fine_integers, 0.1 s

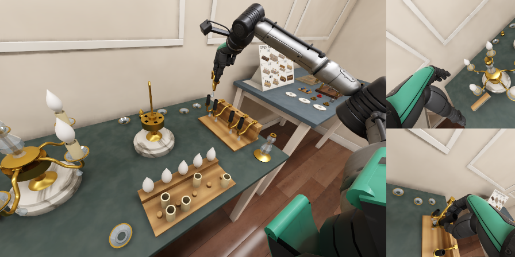R 571 -479 316, 12 -6 -99, 85 -51 14, 11, tips 15 35 124, 24 62 125, 7 60 125, -10 43 56, -21 40 54. L 535 327 465, -1 0 -100, -98 21 1, 96, tips 15 12 123, 21 -106 124, 4 -106 125, -13 -107 122, -28 -104 102. Base. Head -34 32. Camera 143 -51 517, 61 -48 -63, -56 -83 9
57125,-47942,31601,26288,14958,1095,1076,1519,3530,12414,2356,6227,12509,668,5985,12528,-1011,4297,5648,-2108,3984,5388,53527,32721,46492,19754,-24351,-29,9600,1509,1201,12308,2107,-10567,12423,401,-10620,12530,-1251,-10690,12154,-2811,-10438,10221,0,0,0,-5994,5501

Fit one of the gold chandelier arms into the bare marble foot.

57527,-46449,31158,24408,18150,1245,0,1654,4918,11972,2264,5478,12312,642,5329,12219,-1060,4243,5560,-2041,3985,5429,53535,32730,46488,19757,-24351,-29,9600,1509,1201,12308,2107,-10567,12423,401,-10620,12530,-1251,-10690,12154,-2811,-10438,10221,6,12,2,-5988,5502
